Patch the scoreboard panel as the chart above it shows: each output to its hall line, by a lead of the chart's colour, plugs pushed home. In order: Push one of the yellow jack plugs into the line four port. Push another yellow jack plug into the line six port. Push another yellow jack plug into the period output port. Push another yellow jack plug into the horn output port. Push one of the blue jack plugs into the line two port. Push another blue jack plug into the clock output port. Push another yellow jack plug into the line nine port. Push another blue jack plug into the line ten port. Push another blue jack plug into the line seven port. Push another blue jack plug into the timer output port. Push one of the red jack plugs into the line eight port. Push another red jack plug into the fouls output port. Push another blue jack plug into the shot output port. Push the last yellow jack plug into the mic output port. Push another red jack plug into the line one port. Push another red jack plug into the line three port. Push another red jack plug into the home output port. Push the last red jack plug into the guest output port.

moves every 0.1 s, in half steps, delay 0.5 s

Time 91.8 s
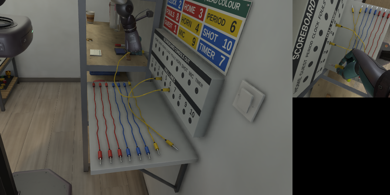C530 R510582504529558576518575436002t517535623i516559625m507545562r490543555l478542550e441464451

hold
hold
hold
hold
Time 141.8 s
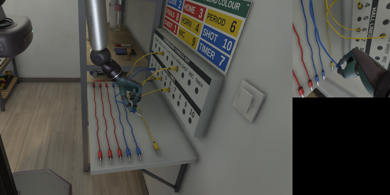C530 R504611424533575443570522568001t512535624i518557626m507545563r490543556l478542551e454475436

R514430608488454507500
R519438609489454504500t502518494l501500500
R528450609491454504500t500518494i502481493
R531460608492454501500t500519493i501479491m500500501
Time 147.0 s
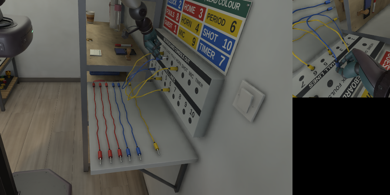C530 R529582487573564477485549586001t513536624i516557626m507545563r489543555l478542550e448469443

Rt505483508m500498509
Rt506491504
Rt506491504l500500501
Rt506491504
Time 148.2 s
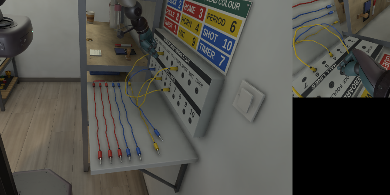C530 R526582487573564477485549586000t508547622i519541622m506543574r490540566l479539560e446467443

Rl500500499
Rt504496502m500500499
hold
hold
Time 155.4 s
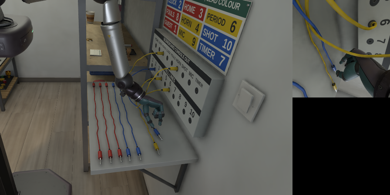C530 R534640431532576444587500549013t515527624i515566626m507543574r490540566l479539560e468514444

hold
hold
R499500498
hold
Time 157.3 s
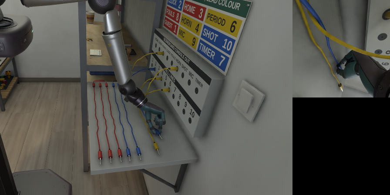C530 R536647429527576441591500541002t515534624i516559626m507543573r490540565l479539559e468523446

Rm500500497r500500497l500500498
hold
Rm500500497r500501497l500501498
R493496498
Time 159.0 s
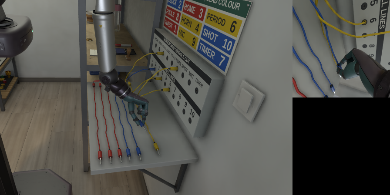C530 R511633425530582451583503555002t515535624i517558626m507545562r490543555l478542550e467500432

R426434553492460507500e462426519
R448426576487458505500
R472424593484458502500
R489422603483456500500t504525489i505474488
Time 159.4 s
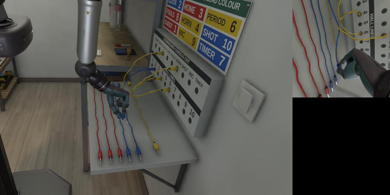C530 R490624424534585459570507571001t515535624i516558626m507545562r490543555l478542550e463490424

R503424606483458500500t503517494i503482493
R515426606480458499500t503515495i503485494
R528428605480458497500t502515495
R538430603480458497500t501515495i502484494
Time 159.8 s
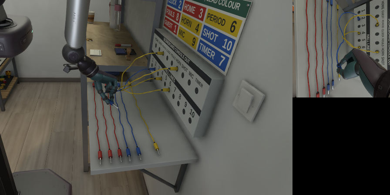C530 R480613435541583463550513585001t515535624i516558626m507545562r490543555l478542550e456477431

R548434601480458497500
R556436600479458495500t501517494i503482493
R564440597479460495500t502520493i504479492
R569440595479462495500t502523491i504476490
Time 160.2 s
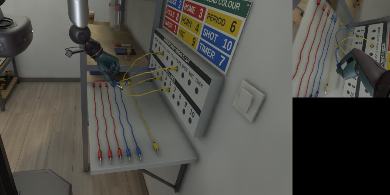C530 R482600453550579465528524593002t517534624i517559626m507545562r490543555l478542550e443463442

R576448584481464495500t502526489i503473487
R582456571483466494500t503529487i502470484
R588470549485470495500t505532485i504467482
R594484532488476496500t506532485
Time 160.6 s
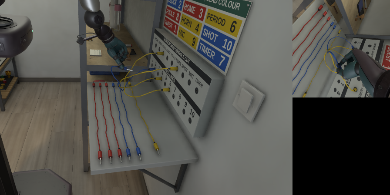C530 R492589471560574469506535594002t516535624i518559626m507545562r490543555l478542550e434457448

R594496515490480497500
R588502504492484497500i506468483
R572504498494488496500
R552502497497492497500
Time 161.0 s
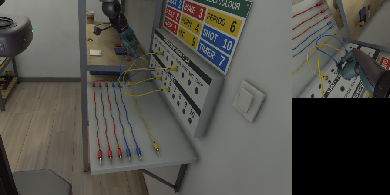C530 R506582484568569474488545588001t514535624i517558626m507545562r490543555l478542550e436458446

R531502497497494499500t506529487i506471486
R514500499t504522492i504479491
Rt503515495i503485495
hold
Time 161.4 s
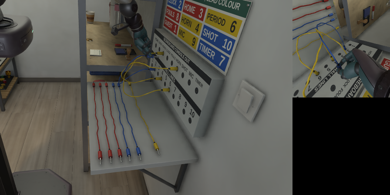C530 R521582486571566477480551584001t515535624i516558626m507545562r490543555l478542550e446466439

hold
R501498497501496497500t501515495i502484494
R504496499501494497500
R504496499501492497500
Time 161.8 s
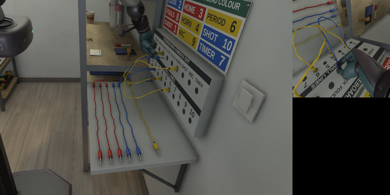C530 R526582486572566478478552583002t517534624i516558626m507545562r490543555l478542550e449469437

R504496499499492498500
R501498497500494500500
R499500498500496500500
hold
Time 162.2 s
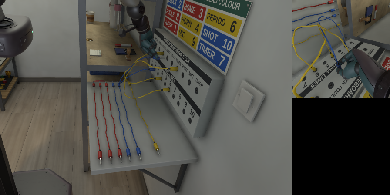C530 R526582487573565479477552583002t517535624i517559626m507545562r490543555l478542550e450469436

hold
hold
R506498500500498500500
R513498501
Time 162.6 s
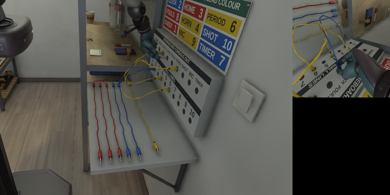C530 R527582487574565482474552581002t517535624i517559626m507545562r490543555l478542550e451470434

R520498503501496497500
R523498504
R522498502
R522498502500500500500
R518496502
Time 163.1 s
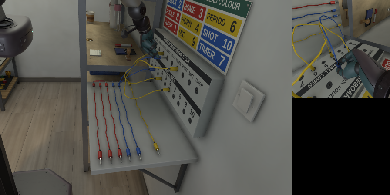C530 R528582487574565483474552581002t517535624i517559626m507545562r490543555l478542550e452471433

R516496502t500518493i503480492
Rt500522492i503477490
R506498498t500525490i503474488
Rt500527488i502471485
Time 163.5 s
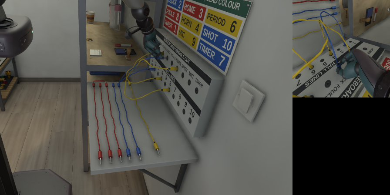C530 R531582488575564484473552581002t518535624i517559626m507545562r490543555l478542550e454473432

Rt501530486i504468483
Rt502531485i506467482
hold
hold
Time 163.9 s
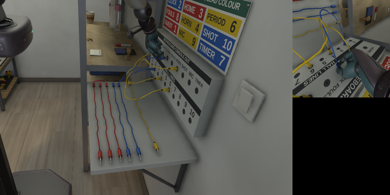C530 R533582488575564484473552581001t518535624i518559626m507545562r490543555l478542550e454474431

R502498499t501516494i503482493
R499498498t500499500i500499500
R492498497t500498500i499502500
R484500493t499496500i499504500
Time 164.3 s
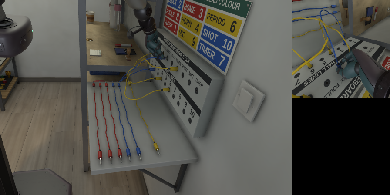C530 R533582488575565484473552581001t517536624i517558626m507545562r490543555l478542550e454474431

R470500490t499495500i499506499m500500502r500499502l500499501
R459500488t499495500i499505499m500499507r500498506l501498505
R466496490t498498500i498502499m500499509r500498504l500499504
Ri499500500m499499507r500498507l501498504
Rm499500505l501499504
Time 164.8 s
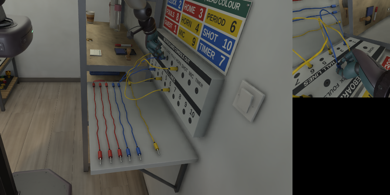C530 R533582488575564484473552581005t517533624i517561626m507545562r490543555l478542550e454474432

Ri500499500r500499504l501499504
Rm500500502r500500502
Rr500500502
Rt500504500i500495500m500500501l500500501
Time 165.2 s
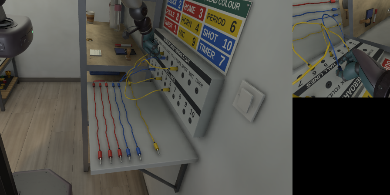C530 R527582487575564484473552581011t516529624i515566625m507544570r490541560l478540555e451470432

hold
Ri501495500
Rt500503500i501495500
Rt500503500i501495500
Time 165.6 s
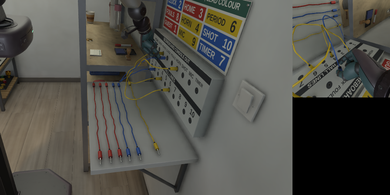C530 R527582487575564484473552581010t515529624i515565625m506543573r490540565l479539559e451470432

Rt500503500i500495500
Rt500503500i500495500
Rt500503501i500499500
Rt500503500
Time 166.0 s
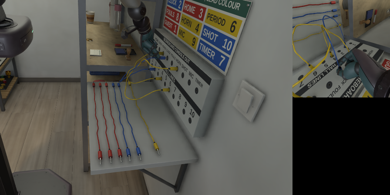C530 R527582487575564484473552581003t515533624i516559626m506543574r490540566l479539560e451470432

Rt499500500i501497499
Rt500506498i501489497m500500499r500500499l500500499
Rt501512495i503483494m500500497r500500497l501500497
Rt502517494i504480492
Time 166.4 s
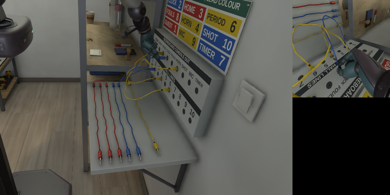C530 R527582487575564484473552581000t515537625i516556626m506543574r490540566l479539560e451470432

Rm500500497r500500497l501501497
R501498497m500500497r500500497l501500497
R508498499m500500497
R517498500m500500497r500500497l500500498
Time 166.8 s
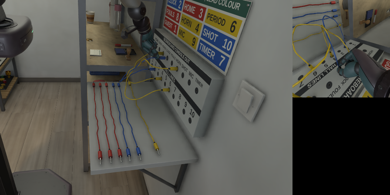C530 R527582487575564484473552581000t515537624i516554626m506543573r490540565l479539558e451470432

R526496501m500500497l500500498
R535496501t501516494m500500497r499500497
R542496503m500500497l500501498
R544496502
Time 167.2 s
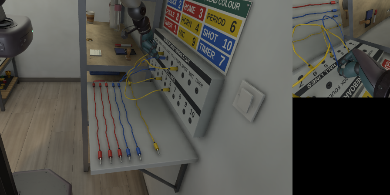C530 R527582487575564484473552581000t516538624i516553626m506543568r491540561l480539554e451470432

Rm500501498r500501499
R525498497
Rr500501499l500501499
hold
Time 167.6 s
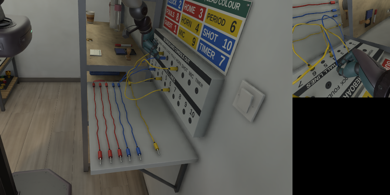C530 R529582488574565484472552581000t518538624i516553626m506544565r490540558l479539552e453473432

hold
R514498492t498514495i503484494r500501500l500500501
R503496490t498504498i501496498m500501503r500500503
R487494488t497493500i499508499m500497506r500502506l501499505
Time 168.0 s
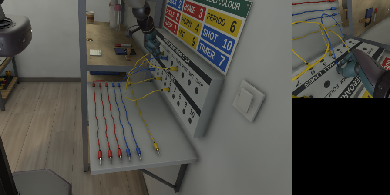C530 R531582488574565484472552581000t518538624i516553626m506545563r490541557l478541551e454474431

R469488486t497489500i498512499m500499509r500499507l501498507
R447474484502502499500t498488501i498512499m500498505
R429462483506504500500t499493501m500500502r500498503l500499504
R426454469512510497500t499498500i499502500m500500502r500500502
R435458450518514497500
R449470425526520496500
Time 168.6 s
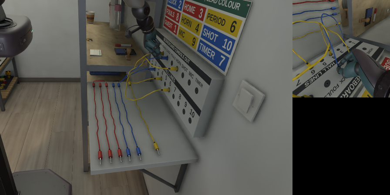C530 R531581487575564484473552581000t516536624i516558625m506543568r490542561l479540554e452471431

R464484407531526497500m500501501
R479504390533530496500m500501501
R487520385533532496500e500510406
R493536384532536494500e512524409
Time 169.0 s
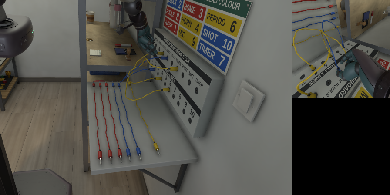C530 R520575484575564484476549584013t515527624i515568625m506543572r490540566l479539560e443461429

R497544387530538495500e518534420
R502552394526540496500
R506560399525542497500
R509566406520542496500
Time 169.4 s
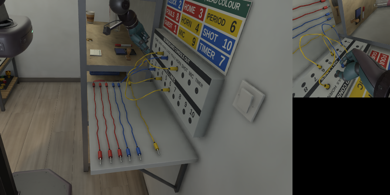C530 R514573469574565484490534594013t515527624i515567625m506543574r490540566l479539560e440458415

R510572410518544497500
R510574417516544498500
R512576420514546499500e544568476
R514576426512546497500
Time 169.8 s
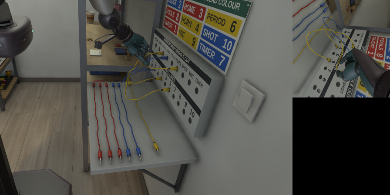C530 R514581450572567480512517598013t515527624i515567625m506544574r490540566l479539560e443464403

R516576431510546498500
R516576438509546501500
R519576443507548502500
R519576445507548502500
